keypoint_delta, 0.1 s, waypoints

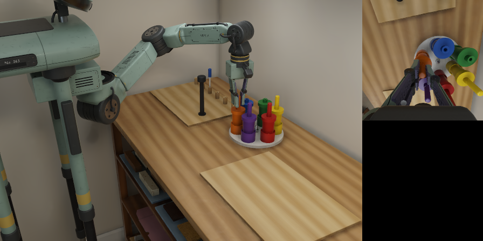R 184 605 1333, 0 100 0, 96 0 27, 14. Base. Camera 747, -2 45 89, 100 3 0

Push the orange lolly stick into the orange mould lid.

R501502500487500497511500504 B500500500
